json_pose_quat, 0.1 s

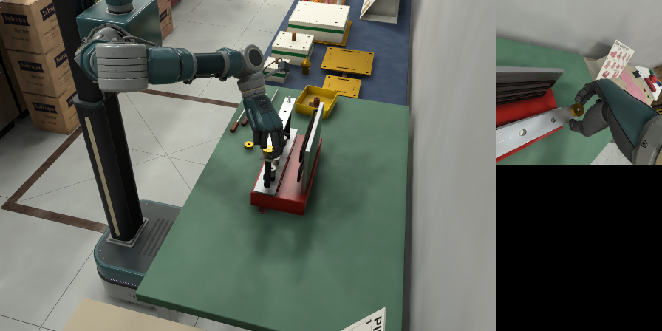R 540 -226 194, 0 -4 -100, 69 -72 3, 39, tips 15 20 124, 23 73 125, 6 74 125, -10 40 66, -22 39 60. Base. Camera 733 -1131 918, -20 74 -65, 96 27 1
{"arm": {"position": [0.540, -0.226, 0.194], "rotation": [0.018, 0.928, 0.371, -0.008], "gripper": 0.039, "thumb": [0.015, 0.020, 0.124], "index": [0.023, 0.073, 0.125], "middle": [0.006, 0.074, 0.125], "ring": [-0.010, 0.040, 0.066], "little": [-0.022, 0.039, 0.060]}, "base": [0.000, 0.000, 0.000]}

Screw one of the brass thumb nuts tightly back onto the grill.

{"arm": {"position": [0.539, -0.226, 0.194], "rotation": [0.018, 0.835, 0.550, -0.006], "thumb": [0.014, 0.019, 0.124], "ring": [-0.010, 0.041, 0.066], "little": [-0.021, 0.039, 0.059]}}
